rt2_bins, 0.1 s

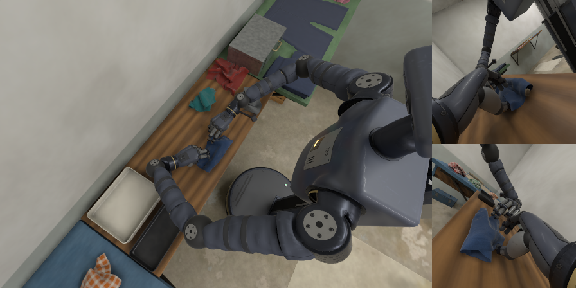R 464 2 28, 11 58 -81, 15 80 59, 34, tips 15 23 124, 24 71 125, 6 72 125, -10 40 66, -21 39 59. L 456 113 29, -33 -52 -79, 42 67 -61, 32, tips 15 -23 124, 23 -70 126, 6 -71 125, -10 -40 66, -21 -39 60. Base. Camera 311 347 876, 14 -35 -92, -85 -52 7

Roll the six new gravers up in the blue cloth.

0 129 130 128 117 128 134 157 128 128 128 128 128 128 128 128 128 128 128 128 128 128 128 129 129 128 128 128 128 189 128 124 127 128 130 127 128 130 127 128 128 128 128 128 127 128 128 128
